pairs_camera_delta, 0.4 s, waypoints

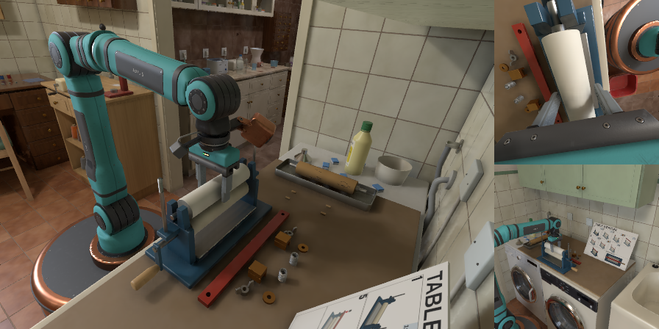R -80 62 618, -7 87 50, -81 -33 47, 64. Base. Camera 510, 7 -87 -49

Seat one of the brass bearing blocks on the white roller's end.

position x=+14 y=-36 z=-36 rotation rx=-0.3 ry=+0.1 rz=-0.3 grip=-17 | base forward=+0 left=-1 turn_left=+0.0
